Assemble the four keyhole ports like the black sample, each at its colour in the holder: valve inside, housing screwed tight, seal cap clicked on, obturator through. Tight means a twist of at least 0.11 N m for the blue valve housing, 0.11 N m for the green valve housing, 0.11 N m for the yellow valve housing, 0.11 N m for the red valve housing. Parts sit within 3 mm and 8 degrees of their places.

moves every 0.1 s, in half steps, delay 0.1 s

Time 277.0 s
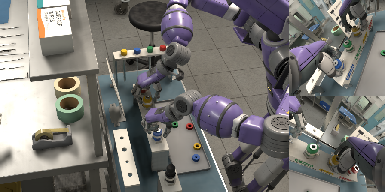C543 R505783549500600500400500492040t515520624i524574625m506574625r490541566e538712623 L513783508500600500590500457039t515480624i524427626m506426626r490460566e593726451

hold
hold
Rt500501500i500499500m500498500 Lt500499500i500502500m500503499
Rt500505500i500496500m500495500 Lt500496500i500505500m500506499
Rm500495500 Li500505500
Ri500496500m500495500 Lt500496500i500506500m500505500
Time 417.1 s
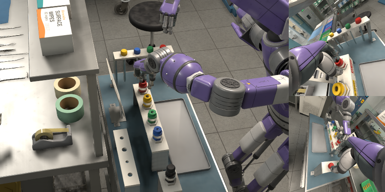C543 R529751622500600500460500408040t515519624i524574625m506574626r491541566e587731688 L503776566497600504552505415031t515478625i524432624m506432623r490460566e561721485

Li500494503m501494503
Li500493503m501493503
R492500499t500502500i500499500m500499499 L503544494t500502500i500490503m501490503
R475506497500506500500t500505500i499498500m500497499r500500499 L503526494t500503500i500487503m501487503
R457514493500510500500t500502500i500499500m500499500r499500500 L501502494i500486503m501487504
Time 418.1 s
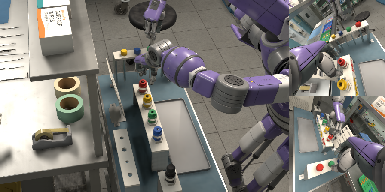C543 R508758619501600500444501417036t515522624i524573626m506573625r490541566e575725682 L507766559500600500553500415046t515481625i523420627m507420627r490460566e567714478

R405536480500526502500 L555484405500492500500i500504499
R405534482500526502500 L555486405500492498500e575500420
R413532483500524502500 L555486407500494498500e580500428
R434528488500518502500 L555486407500494498500
R457520491500512502500 L555486407498492498500
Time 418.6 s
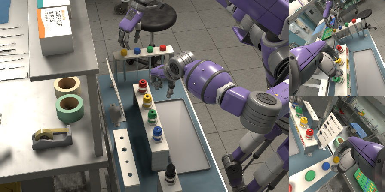C543 R485767614501600500428501431037t515521624i524573625m506573625r490541567e561723672 L522761534499600501559501419040t515481625i523426625m506425626r490460566e588715457

R479512497 L555486409500492498500
L557486404500492498500
L555486405500494498500e592524458
L553486407498494500500e591524467
R500500500 L553486405500492500500e591530473
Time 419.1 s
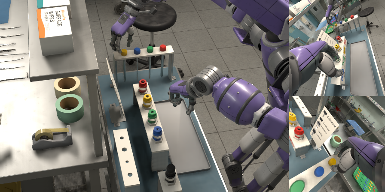C543 R481769613500600500425500434037t515521624i524573625m506573625r490541567e559723671 L536758509500600501565501424040t515481625i523426625m506425626r490460566e611721445

L555486405500492498500
L555486405500494498500
L553486407498494498500
L553486407498492498500
L549486411500492498500
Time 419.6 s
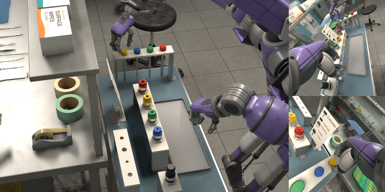C543 R481769613500600500425500434037t515521624i524573625m506573625r490541567e559723671 L551754484499600500570501428040t515481625i523426625m506425626r490460566e633731441

L540488429500494498500
L526492450
L513496474
hold
hold
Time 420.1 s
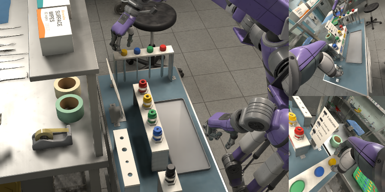C543 R481769613500600500425500434037t515521624i524573625m506573625r490541567e559723671 L559752470500600500572500431040t515481625i523426625m506425626r490460566e640735442

hold
hold
R500512500
R502522498
R502526500
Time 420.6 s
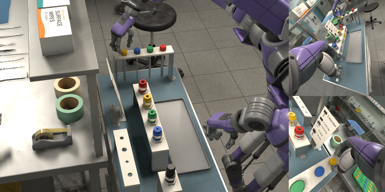C543 R481771613500600500425500434037t515521624i524573625m506573625r490541567e559724671 L559752470500600500572500431040t515481625i523426625m506425626r490460566e639735442

R500522500
R500514500
hold
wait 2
Rt500505500i500495500m500496500
hold
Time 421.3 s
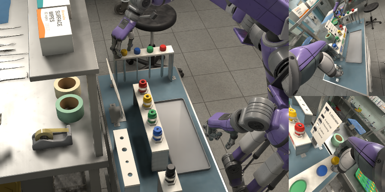C543 R481774613500600500425500434037t515521624i524573625m506573625r490541567e559725671 L559752470500600500572500431040t515481625i523426625m506425626r490460566e639735442

Ri500495500m500496500
Rt500504500i500495500m500496500
Rt500503500i500495500m500496500
Rt500504500i500495500m500496500
Rt500499500i500499500m500496500
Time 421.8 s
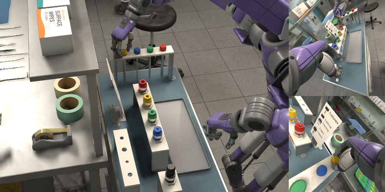C543 R481774613500600500425500434024t515527624i524566626m506566625r490541567e559725671 L559752470500600500572500431040t515481625i523426625m506425626r490460566e639735442

Ri500501500m500495500
Rt500504499i499497499m500499500r500500499
Rt500509498i499495499r500500497
R500490500t500507499i500496499
R500470500m500499499r500500497
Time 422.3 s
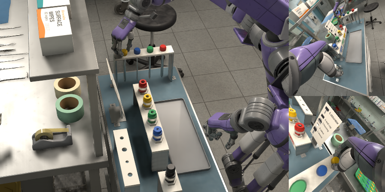C543 R481774613500600500425500434022t515527624i524564625m506565626r490541565e559725671 L559752470500600500572500431040t515481625i523426625m506425626r490460566e639735442

R498446500t501505499r500500497
R500428500m500498499r500500497
R500416500t501506499r500500497
R500412500t501507499i499496499m500497499r500501498e496466486
R500412498t501508498r500501498e498460484
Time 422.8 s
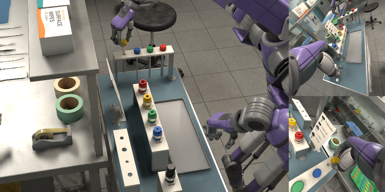C543 R481757613500600500425500434022t515527624i524564625m506565625r490541560e559719669 L559752470500600500572500431040t515481625i523426625m506425626r490460566e639735442

R500414500i499495499r500501498
R500412500
R502412498
R507426479
R520454447
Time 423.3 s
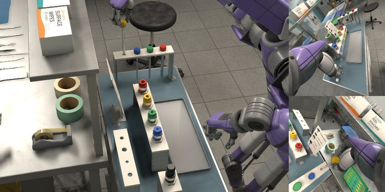C543 R481734612500600500425500434022t515528624i524564626m506565625r490542558e557710664 L559752470500600500572500431040t515481625i523426625m506425626r490460566e639735442

R528482420e495474478
R535496407e495476478 L500500498
R537504405e491480475
R536508401e486482469
R534508403e485478464
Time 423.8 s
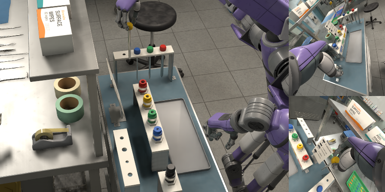C543 R489731590500600501425501434022t515528624i524564626m506565625r490542558e555704657 L559752470500600500572500431040t515481625i523426625m506425626r490460566e639735442

R536508401
R536508403
R538508401
R535508405e487474445
R533506407
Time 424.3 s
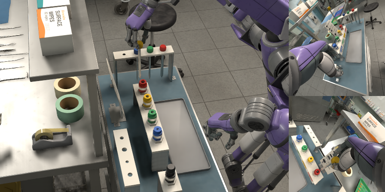C543 R499733564501600500425501434022t515528624i524564626m506565625r490542558e550698643 L559752470500600500572500431040t515481625i523426625m506425626r490460566e639735442

R529508424
R520514447
R511514474
Rt502507499r499501499
R500500500
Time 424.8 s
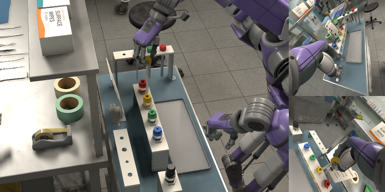C543 R505736549501600500425501434022t515528624i524564626m506565625r490542558e548696635 L559752470500600500572500431040t515481625i523426625m506425626r490460566e639735442

hold
hold
hold
hold
hold
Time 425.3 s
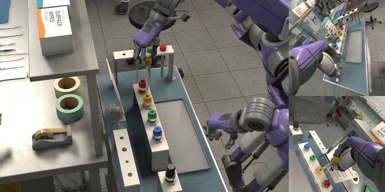C543 R504736549501600500425501434022t516528625i524564626m506565625r489543557e548696636 L559752470500600500572500431040t515481625i523426625m506425626r490460566e639735442

R502500498
R504500498
R504506498
R500510498
R500514500500502500500
R500512500
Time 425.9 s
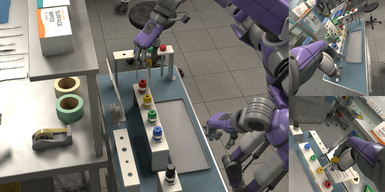C543 R505737549500600500425500434022t516528625i524564626m506565625r489543557e548696635 L559752470500600500572500431040t515481625i523426625m506425626r490460566e639735442

hold
hold
hold
R500520500e500502504
R500542502e497508506
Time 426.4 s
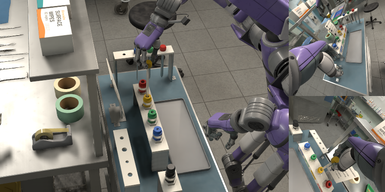C543 R505740549500600500425500434022t516528625i524564626m506565625r489543557e548697636 L559752470500600500572500431040t515481625i523426625m506425626r490460566e639735442

R500560502e491518507
R500568500e489522507
R500574500e489524505
R500572502e488524501
R498570502e488524501
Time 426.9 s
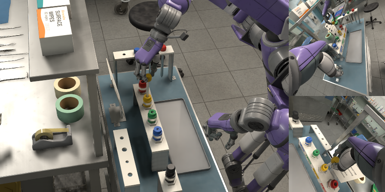C543 R505758549500600500425501434022t516528625i524564626m506565625r489543557e545702637 L559752470500600500572500431040t515481625i523426625m506425626r490460566e639735442

R498568500
R500562500t500507498
R500554502
R500538500
R500526500
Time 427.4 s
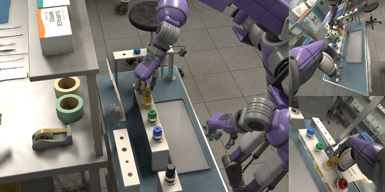C543 R505773549500600500425501434022t515528624i524564626m506565625r489543557e542709637 L559752470500600500572500431040t515481625i523426625m506425626r490460566e639735442

R500514500
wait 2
Rt500504499i499498499m500499499
Rt500499500i500499500m500499500
Ri500501500m500501500
Rt500498500i500502500m500502500
Rt500498500i500503500m500503500
Rt500497500i500503500m500503500
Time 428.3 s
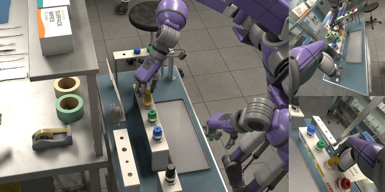C543 R505775549500600500425501434026t515525624i524566626m506567625r489543557e542710637 L559752470500600500572500431040t515481625i523426625m506425626r490460566e639735442

Rt500495500i500507500m500506500r500499503
Rt500496500r501498506
Rr501498507
hold
R500490502r500499503
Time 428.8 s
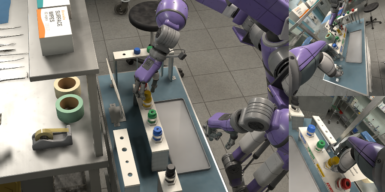C543 R505775549500600500425500434037t515521624i524573626m506573625r490541564e542710637 L559752470500600500572500431040t515481625i523426625m506425626r490460566e639735442

R501470506
R495460527e518482528
R490466562r500500501e527488555
R485480593
R485494607
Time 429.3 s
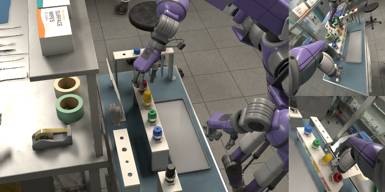C543 R503767561500600500425500434037t515521624i524573626m506573625r490540566e547708647 L559751470500600500572500431040t515481625i523426625m506425626r490460566e639735442

R483504609
R483504605e544526577
R485502605e547526571
R485502607e548528565
R483504607e548532559
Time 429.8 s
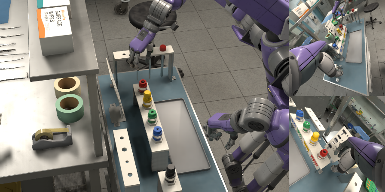C543 R499768589500600500425500434037t515521624i524573626m506573625r490540566e558716668 L559752470500600500572500431040t515481625i523426625m506425626r490460566e639735442

R481504609e547534553
R483504603e544532545
R486512596e541528537
R491520572
R494530533
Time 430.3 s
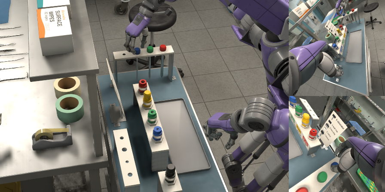C543 R495771615500600500425500434037t515521624i524573626m506573625r490540566e569724679 L559752470500600500572500431040t515481625i523426625m506425626r490460566e639735442

R497528506
R500516498
hold
hold
Rt500503500i500496500m500498500
Rt500505500i500494500m500496500
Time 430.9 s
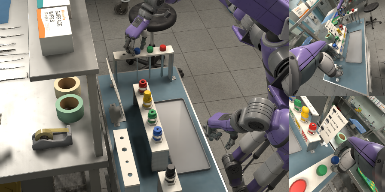C543 R495774616500600500425500434037t515521624i524573626m506573625r490540566e569725679 L559752470500600500572500431040t515481625i523426625m506425626r490460566e639735442

Rm500496500
Rt500504500i500494500m500496500
Rt500504500i500494500m500496500
Rt500504500i500494500m500496500
Rt500499500i499499499m500496500
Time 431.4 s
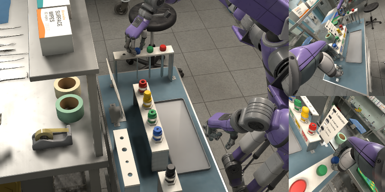C543 R495774616500600500425500434025t515526624i524565626m506567625r490540566e569725679 L559752470500600500572500431040t515481625i523426625m506425626r490460566e639735442

Rt500499500i499500499m500496500
Rm500496500
Rt500503500i500499500m500501500
Rt501508498i500497499m500499499r500500499
Rt501507499i500497500r500500497
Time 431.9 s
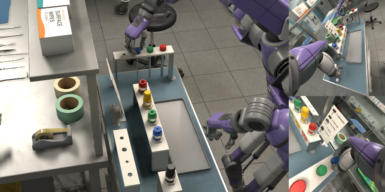C543 R494774616500600500425500434024t515525625i524565625m506564625r490540566e569725679 L559752470500600500572500431040t515481625i523426625m506425626r490460566e639735442

R500496500
R500478500t500504499m500497499r500500497
R500456500t500505499i499496499r500501497
R500432500
R500418500r500501498
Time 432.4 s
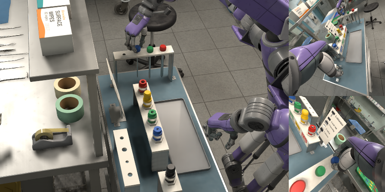C543 R494768616500600500425500434022t515527624i524564626m506564625r490541562e569723679 L559752470500600500572500431040t515481625i523426625m506425626r490460566e639735442

R500410500t501506499r500501498e499464490
R500410500
R500410500
R500412500
R500410498
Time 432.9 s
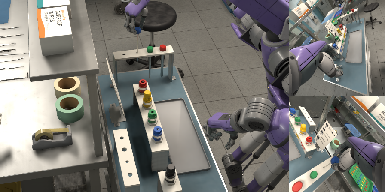C543 R495744616500600500425500434022t515527625i524564626m506564625r490542559e568715675 L559752470500600500572500431040t515481625i523426625m506425626r490460566e639735442

R501416492r500500499e481480478
R507442457t501507498i499496499e474484473
R512474422t501508498m500497499
R517492397
R519498391t501507499i500495499r500501499
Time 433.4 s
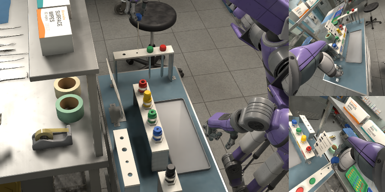C543 R496729605500600500425500434022t515527624i523564626m506564625r490542558e562709667 L559752470500600500572500431040t515481625i523426625m506425626r490460566e639735442

R519502393
R519502395e474468449
R519502393e475464443
R519502393e474468439
R517502393e474472433
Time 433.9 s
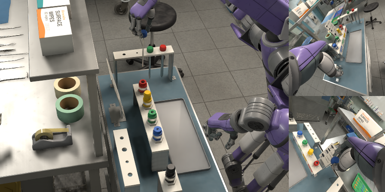C543 R501729576500600501425501434022t515527625i524564626m506563625r490543557e554700653 L559751470500600500572500431040t515481625i523426625m506425626r490460566e639735442

R517502393e475474429
R517500395e479476426
R519500397e482478422
R519504395e486480417
R519502393e489482413
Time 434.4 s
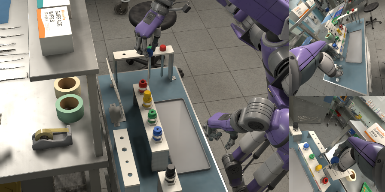C543 R506730548501600501425501434022t515527625i524564626m506563625r490543557e548694631 L559752470500600500572500431040t515481625i523426625m506425626r490460566e639735442

R517502395e493486410
R517502393e496492406
R517500395498500502500e502494401
R518502399e507500406
R515508413e508504418
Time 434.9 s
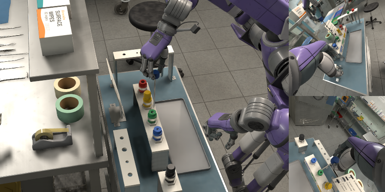C543 R511730519500600500425501434022t515527625i524564626m506563625r490543557e548692605 L559752470501600500572500431040t515481625i523426625m506425626r490460566e639735442

R512518434
R506524465
R501526490
R500516502
hold
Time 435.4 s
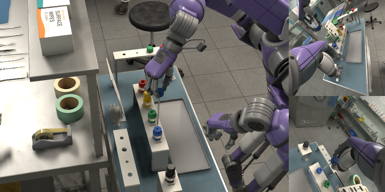C543 R513735507500600500425500434022t515527625i524564626m506563625r490543557e548694597 L559752470500600500572500431040t515481625i523426625m506425626r490460566e639735442

hold
hold
R500500500
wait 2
R501502496
R503502492
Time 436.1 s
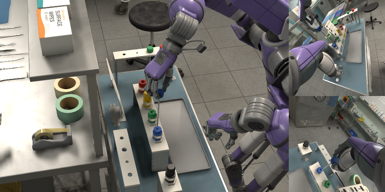C543 R513736507500600500425500434022t515527625i524564626m506563625r490543557e548694597 L559752470500600500572500431040t515481625i523426625m506425626r490460566e639735442

R501502494
hold
hold
R500500500
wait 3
R500504500
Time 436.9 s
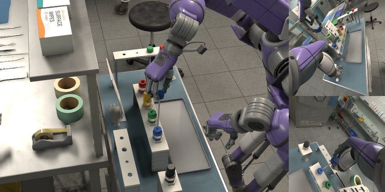C543 R513736507500600500425500434022t515527625i524564626m506563625r490543557e548694596 L559752470500600500572500431040t515481625i523426625m506425626r490460566e639735442

R500510500
R500512500
R500512500
hold
hold
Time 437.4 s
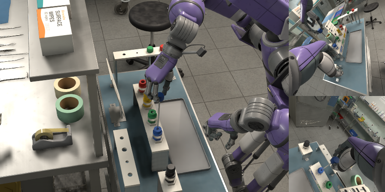C543 R513739507500600500425500434022t515527625i524564626m506563625r490543557e547695597 L559752470500600500572500431040t515481625i523426625m506425626r490460566e639735442

hold
R500520500
R500542502
R500560502e491514505
R498566502e488518503
